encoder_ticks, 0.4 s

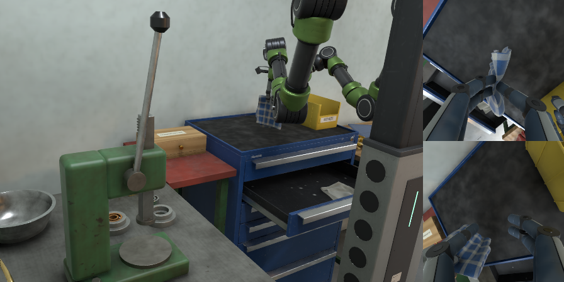R joints 10 9 111 54 -88 115, 583 -183 1122, 31 23 -92, -36 -87 -34, 50, tips 0 -34 145, 12 33 147, -12 33 147. L joints -28 18 107 14 -85 159, 540 -47 1126, 5 0 -100, 62 -79 3, 0, tips 0 12 144, 12 -3 146, -12 -5 145. Torso joints 785. Base. Camera -721 1038 1489, 80 -50 -33, -52 -85 6
2166,2153,3316,2661,1048,3352,50,0,-34,145,12,33,147,-12,33,147,1733,2254,3265,2211,1077,3858,0,0,12,144,12,-3,146,-12,-5,145,785,0,0,2048

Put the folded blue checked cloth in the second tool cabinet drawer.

2170,2146,3330,2665,1044,3353,50,0,-34,145,12,33,147,-12,33,146,1727,2249,3278,2205,1073,3862,0,0,-11,132,12,15,136,-12,13,136,785,-15,-6,2048
